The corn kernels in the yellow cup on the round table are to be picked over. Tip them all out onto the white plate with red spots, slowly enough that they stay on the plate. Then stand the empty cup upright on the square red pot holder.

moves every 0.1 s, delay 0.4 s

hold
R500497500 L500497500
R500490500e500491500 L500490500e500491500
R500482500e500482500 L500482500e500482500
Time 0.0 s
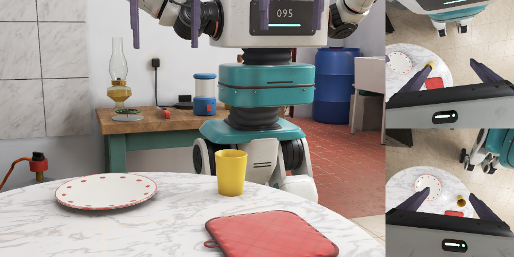C512 R486509512500600500596500526128e432456563 L561499521500600500597500526128e633445540

R500478500e500478500 L500478500e500478500
R500478500e500479500 L500478500e500479500
R500482500e500480500 L500481500e500480500
R500489500e499486500 L500489500e501485499
hold
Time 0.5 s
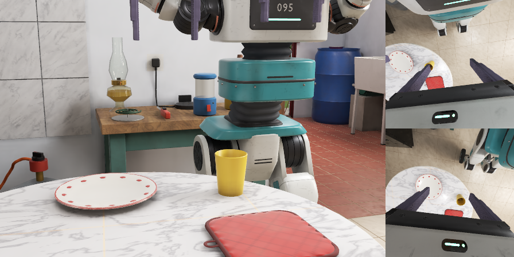C512 R486502512500600500596500526128e433449563 L561492521500600500597500526128e633439540

hold
hold
hold
hold
R506510498502508496500
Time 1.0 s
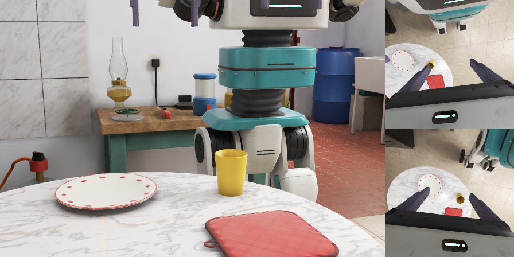C512 R486497512500600500596500526128e432443563 L561487521500600500597500526128e633433540

R512521496505517491500
R516530494507525488500
R520535492508530485500e494514498
R523538491509533483500e495512502
R523538490509534483500e496509505
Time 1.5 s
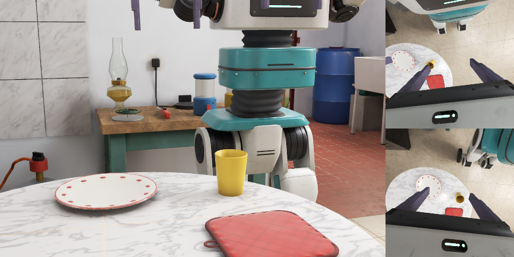C512 R490503511510599505599490509128e432445562 L561487521500600500597500526128e633433540

R522537490509534483500e498504508
R522537489509534483500e499501507
R521535488509535483500e500500504
R519534488509535483500
R518533488509534483500
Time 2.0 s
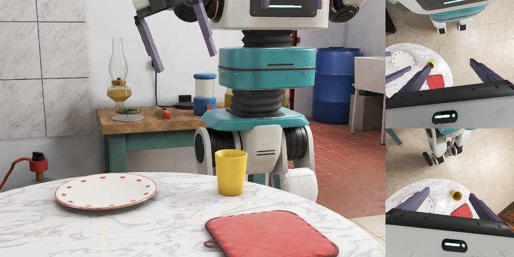C512 R501522506541591506581467451128e429451562 L561487521500600500597500526128e633433540

R517532488509534483500
R514530487509535483500
R511527487509534484500
R508522490507528487500
R506517492506523490500
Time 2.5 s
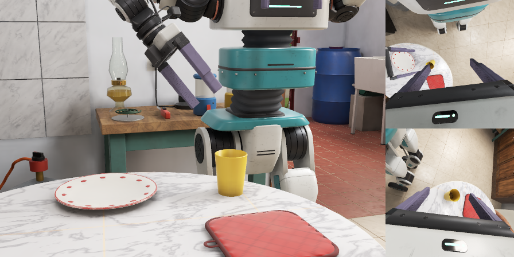C512 R511541499566573484520463409128e428454562 L561487521500600500597500526128e633433540

R504515493506520491500
R503514494505520490500
R502513494505520490500
R503514495506521490500e498525499
R502513496506520490500
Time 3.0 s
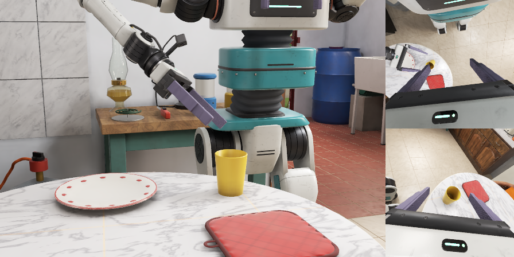C512 R516554493567560456460480411128e425465560 L561487521500600500597500526128e633433540

R501511496505518491500
R500507497504513493500
R500504499502506497500
hold
hold
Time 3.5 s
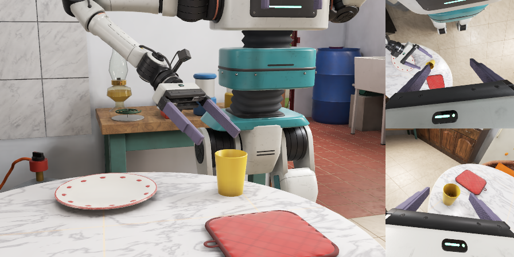C512 R517560491559553439430496429128e424478559 L561487521500600500597500526128e633433540

hold
R506515492500500500484
R512530484500500500467
R516534480
R516531481501500500460e519521458
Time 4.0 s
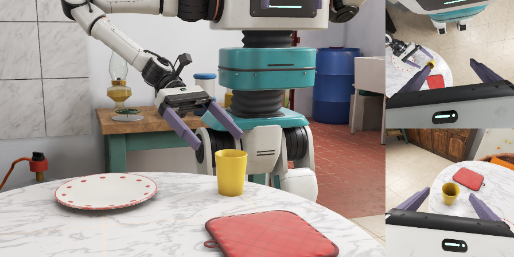C512 R517561490557553437426499433128e424479557 L561487521500600500597500526128e633433540

R513524485500500500460
R509516489500500500479
R505507493 L500500500
hold
hold
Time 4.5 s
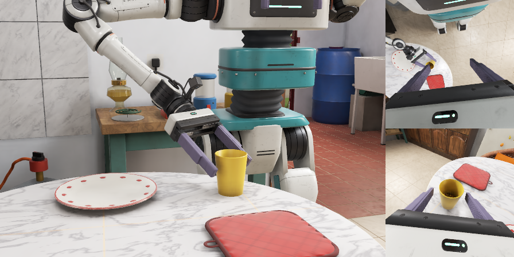C512 R525577481557553437426500432085e432489535 L561487521500600500597500526128e633433540

R500499501500500500479
hold
R500500500
hold
R500499500500500501494
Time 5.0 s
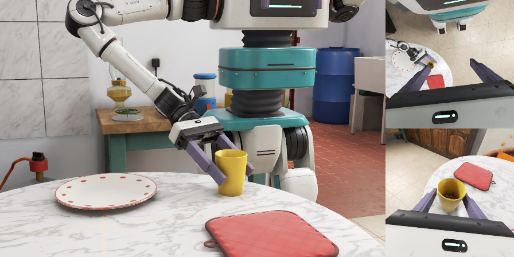C512 R526578479557553437426500432067e434491532 L561487521500600500597500526128e633433540

R500493500
R499486500
R496478499
R493475498
R496483499500500499500
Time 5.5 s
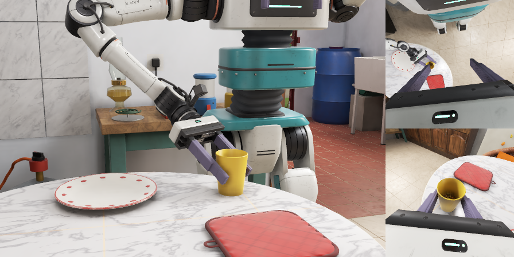C512 R526577479557553437426499432067e434490533 L561487521500600500597500526128e633433540

R499494500
R500499500
hold
R499499500500501500505
R494497497499505497500
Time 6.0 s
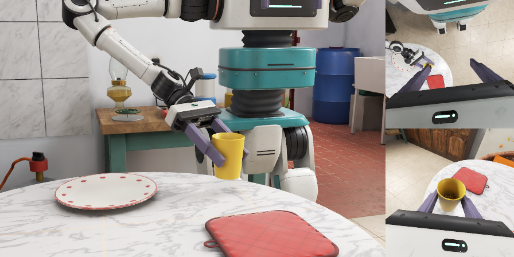C512 R524569479557553437426500432067e430485540 L561487521500600500597500526128e633433540

R487494495499509493500
R480492493499513490500
R475492492499515489500
R473492491498516488500
R472493491498517488500
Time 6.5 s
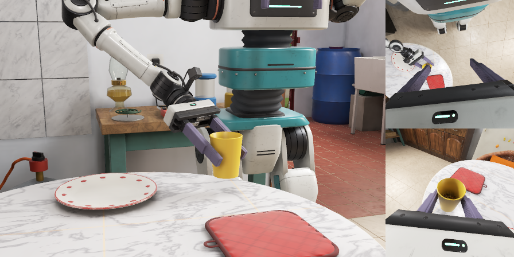C512 R521567478555550433422503438067e429485541 L561487521500600500597500526128e633433540

R471494491499517488500
R471495491499517488500
R471496491498517488500
R471496491498516488500
R471497492498516488500
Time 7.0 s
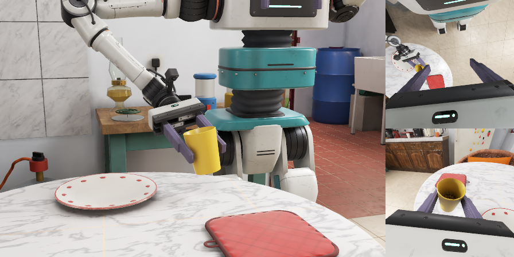C512 R506563473542537417409521464067e428484544 L561487521500600500597500526128e633433540

R471497492498517488500
R472499493499517488500
R472499493499517488500
R472499493499517488500
R473500493498516488500
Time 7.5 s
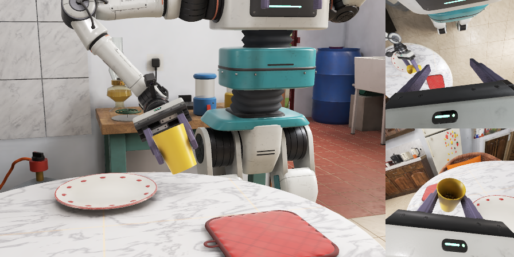C512 R490561469521526406410542492067e428486543 L561487521500600500597500526128e633433540

R474501494498516488500
R474502495499517488500
R476502496499517488500
R477502496499516488500
R478502496498516488500
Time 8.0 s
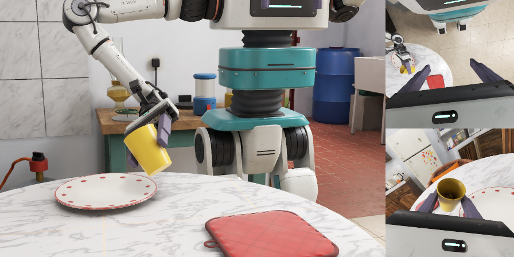C512 R473561465493521403426564519067e430489540 L561487521500600500597500526128e633433540

R479503497498517488500
R480503497499517488500
R482504498499516488500
R483504498499516488500
R484505499499516489500
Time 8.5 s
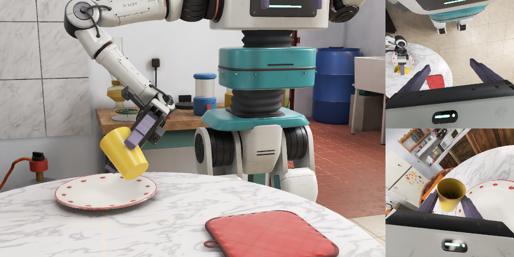C512 R462563463470522407449578535067e432492536 L561487521500600500597500526128e633433540

R488504499499513490500
R491503499499510492500
R495501500499506496500
hold
R500500500
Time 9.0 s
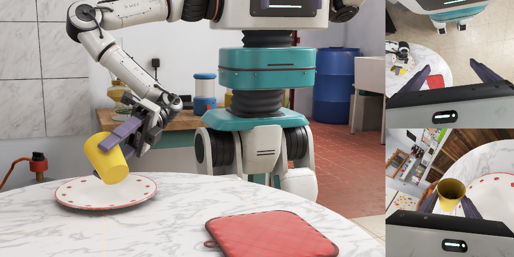C512 R453565463450530419479587545067e434494534 L561487521500600500597500526128e633433540

hold
hold
hold
hold
hold
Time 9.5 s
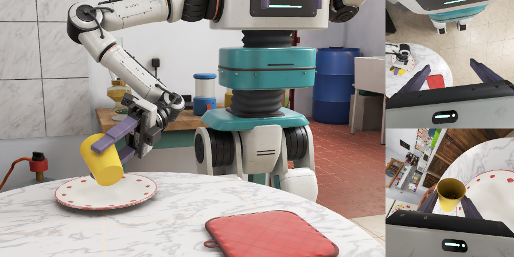C512 R452566462447531421484588545067e434495533 L561487521500600500597500526128e633433540

hold
hold
hold
hold
hold
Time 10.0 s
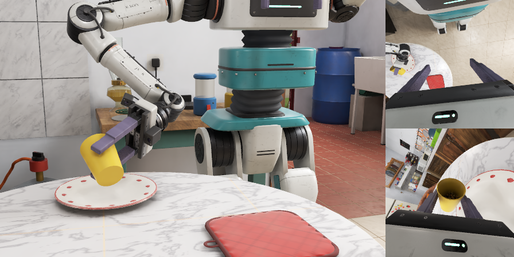C512 R452566462447531421484588545067e434495533 L561487521500600500597500526128e633433540

R500500500499501499500
R500500500497502495500
R499500501494503491500
R498501502492504488500
R498502503491505486500
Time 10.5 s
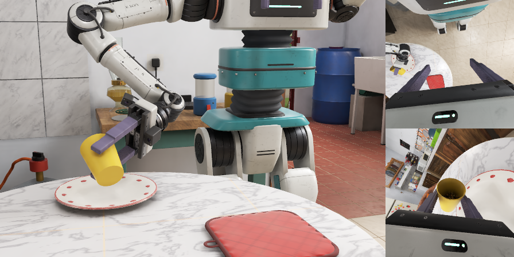C512 R452566462446530421485588544067e435495533 L561487521500600500597500526128e633433540

R498502503490506485500
R498503503490506485500
R498503505490506485500e502501498
R500501507489506486500
R505499509489505487500
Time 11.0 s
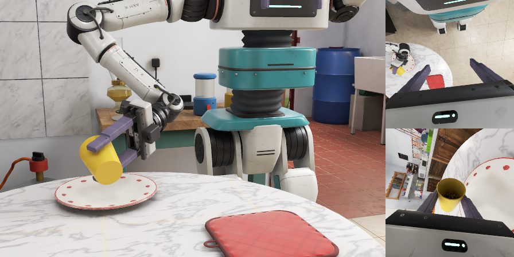C512 R451566463447531421510595530067e434495534 L561487521500600500597500526128e633433540

R510499510490505487500
R517498508491504489500
R523498503493503492500
R526498492494503494500
R525498482495503494500
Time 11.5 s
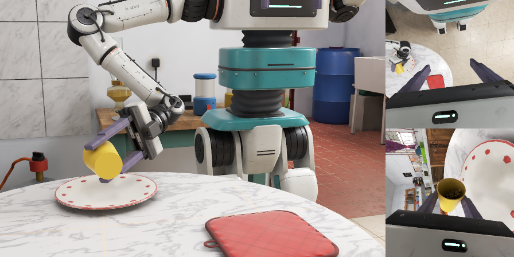C512 R453567468446529421537592508067e435497533 L561487521500600500597500526128e633433540

R516498473495502494500
R504497468495501494500
R490498469495501494500
R478498474496501495500
R469498484497501496500e488484508
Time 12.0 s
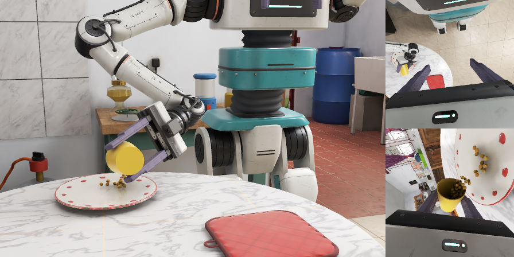C512 R464566461445526420549587495067e441504527 L561487521500600500597500526128e633433540

R465498496497501496500
R466499511
R472500522499500499500
R484500530
R496500534
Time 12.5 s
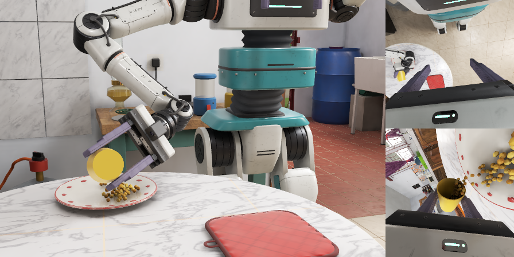C512 R452565450446525420557581487067e438499529 L561487521500600500597500526128e633433540

R509499532499501499500
R520499527498501498500
R529500517497502497500
R533500505496502496500
R531499491496502495500e516517481
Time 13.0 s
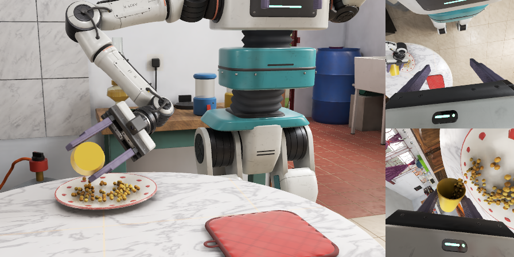C512 R446565466446525420558580486067e432494537 L561487521500600500597500526128e633433540

R524498479496502494500
R512498470495502492500
R499499467494502491500
R484499470495502492500
R472498477496501493500
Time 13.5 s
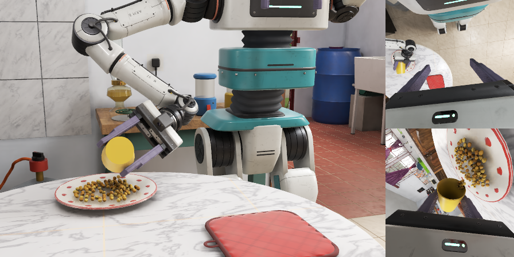C512 R461564466445524420564574478067e439503529 L561487521500600500597500526128e633433540

R465498490496501494500
R464499503497501495500
R470500512496501494500
R478500517495502493500
R488499512497502496500
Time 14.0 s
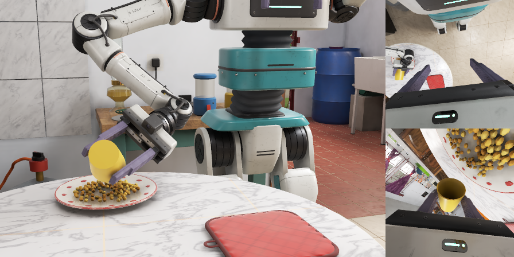C512 R449564453445524420573561469067e436499531 L561487521500600500597500526128e633433540

hold
hold
hold
R500498500504497506500
R501496500509494512500
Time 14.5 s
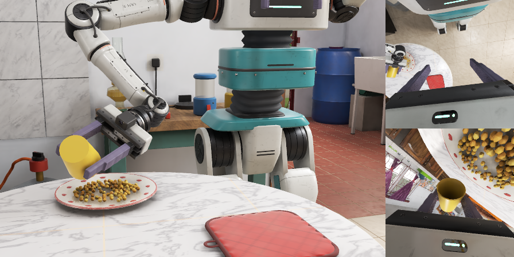C512 R441563458446524420577553464067e432494538 L561487521500600500597500526128e633433540

R502495499513491517500
R502494499516489521500
R503495499517488523500
R504496499517487524500
R504496499517487525500
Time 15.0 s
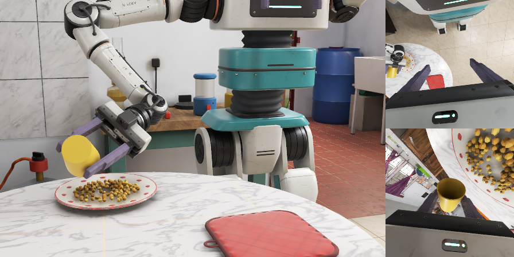C512 R442562458448525418569569478067e431491539 L561487521500600500597500526128e633433540

R504497499517487524500
R505498499518488524500
R506499499518487524500
R505500499518487525500
R505501499517487525500
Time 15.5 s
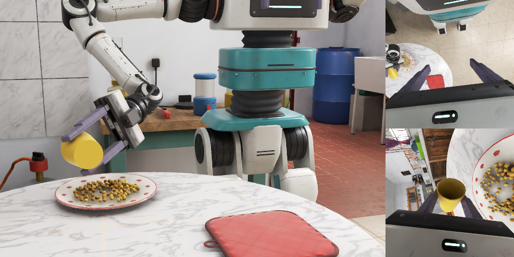C512 R444560457456532416532593519067e428486543 L561487521500600500597500526128e633433540

R505502500517488524500
R505503500518488524500
R505504499518487525500
R505505499518487525500
R504507500518487524500
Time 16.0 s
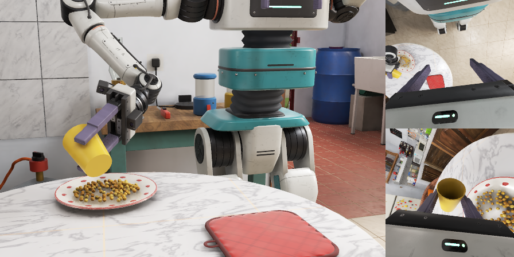C512 R447560457459541419481583552067e428484545 L561487521500600500597500526128e633433540

R504508500518487524500
R503509500517487524500
R502511500517488524500
R501512501516489522500e506506487
R498512501513491517500
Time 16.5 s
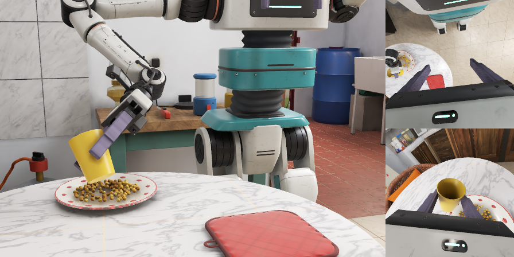C512 R449563457457550425436542564067e429485542 L561487521500600500597500526128e633433540

R485511504507495510500
R472513513
R465508528
R468505543
R485502553
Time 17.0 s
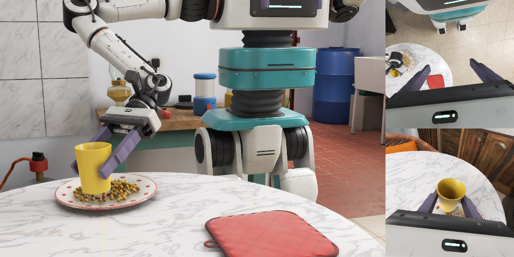C512 R447570458452553430417500556067e430488538 L561487521500600500597500526128e633433540

R505500556
R527500547
R544500533
R554500512
R555501491
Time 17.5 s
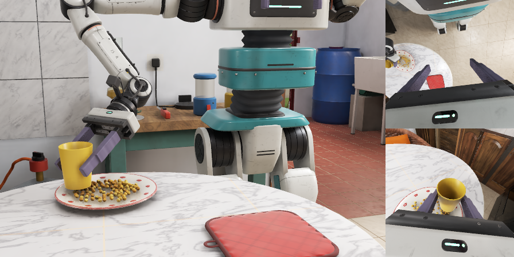C512 R438572484453553429417500556067e426479551 L561487521500600500597500526128e633433540

R546501470e522532463
R531501454e520518468
R509500447
R489500449
R470500460
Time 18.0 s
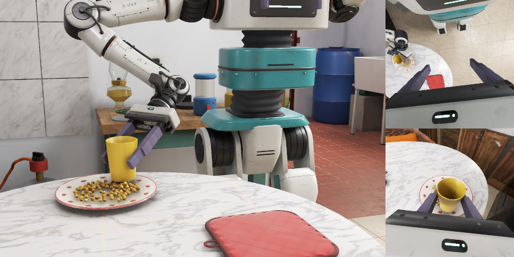C512 R463573483452553430418500557067e433495535 L561487521500600500597500526128e633433540

R456500474
R450500494
R452500514
R463500532
R478500542
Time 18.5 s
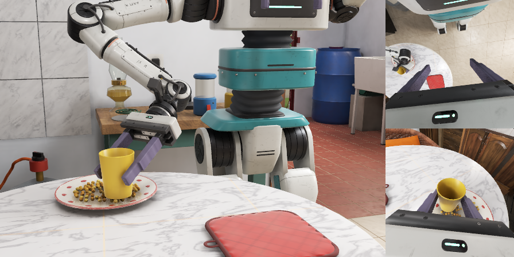C512 R454573460452553430418500557067e433492534 L561487521500600500597500526128e633433540

R497500545
R514501542
R529501532
R538501518
R541501500
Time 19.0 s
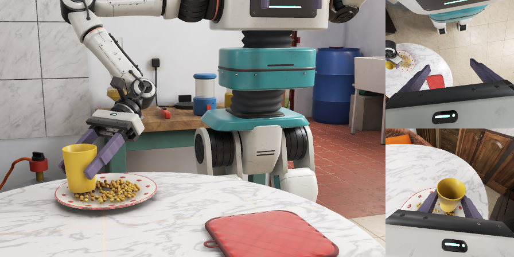C512 R440573479453553429417500556067e426482548 L561487521500600500597500526128e633433540

R538501485e516524470
R528501472
R516500463
R499501462
R485500466
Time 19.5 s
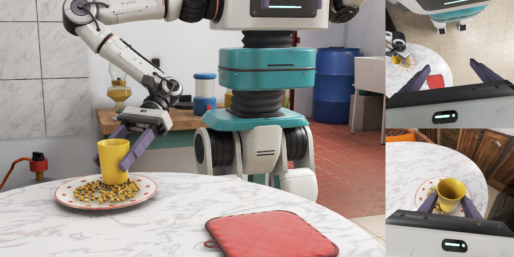C512 R458574483452553430417500556067e431492538 L561487521500600500597500526128e633433540

R477497475
R473493485
R475484494
R480478500
R489484502
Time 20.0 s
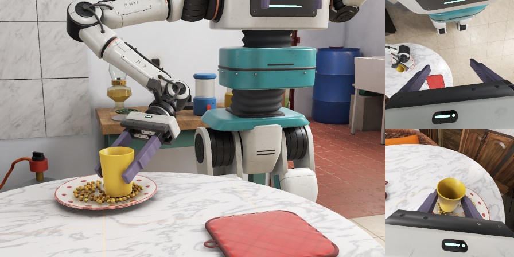C512 R456573465452553430417500556067e433492534 L561487521500600500597500526128e633433540

hold
hold
hold
R511495494500494500500
R525491487500487500500
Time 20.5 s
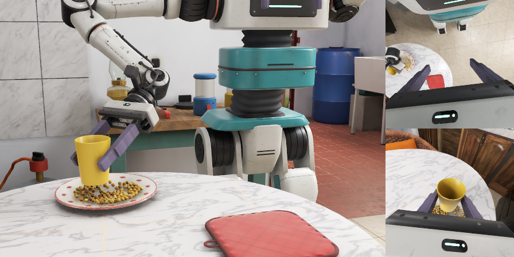C512 R447566463452553430417500556067e429485542 L561487521500600500597500526128e633433540

R539490481500485500500
R548491476500485500500
R553493474500485500500
R554495473500486500500
R555496473500487500500
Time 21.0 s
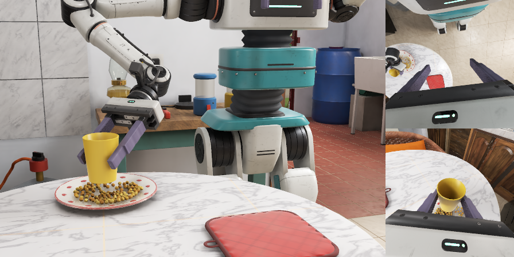C512 R460563457466553422409500541067e429485542 L561487521500600500597500526128e633433540

R555498473500487500500e518511472
R555499474500487500500e520509472
R555500474500487500500e522509473
R555502474500486500500
R555504475500485500500
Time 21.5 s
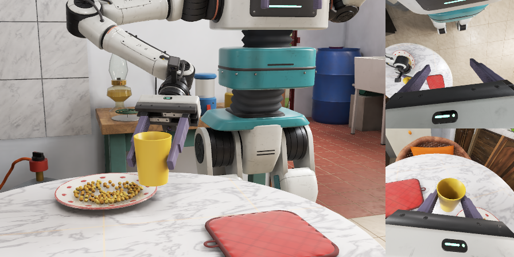C512 R487561443484553417402500518067e437492528 L561487521500600500597500526128e633433540

R555507475500484499500
R553511476500482499500
R546517480500481500500
R537522485500482500500
R522523492500488500500
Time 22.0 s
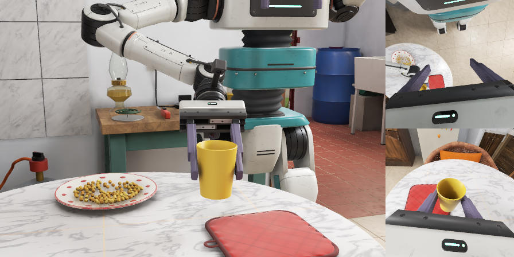C512 R521563427510553416401500488067e450497514 L561487521500600500597500526128e633433540

R509521497500495500500
R502517500
R500511500
R500506501
hold
